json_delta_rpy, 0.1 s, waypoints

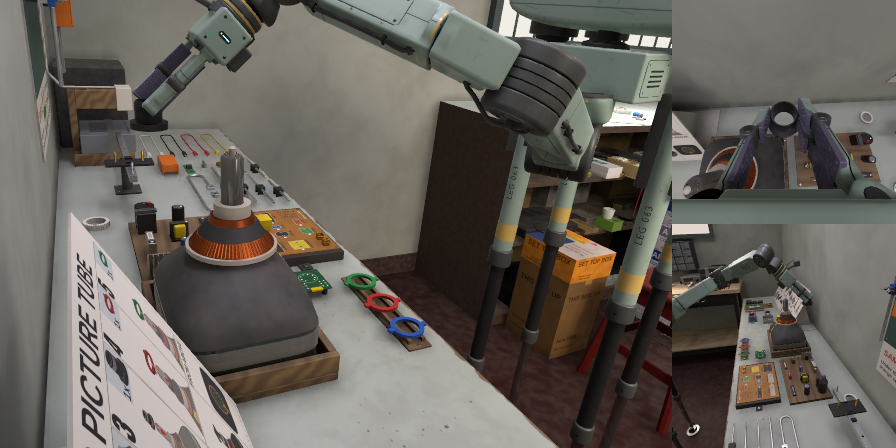R 872 -255 1081, 68 -21 -71, -30 -95 0, 34. Base. Camera 1146 447 1209, -61 -70 -38, -77 63 8

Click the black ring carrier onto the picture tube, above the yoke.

{"arm": {"position": {"x": -23.9, "y": 74.4, "z": 24.2}, "rotation": {"roll": 0.0, "pitch": 0.3, "yaw": -0.4}, "grip": 0.21}}
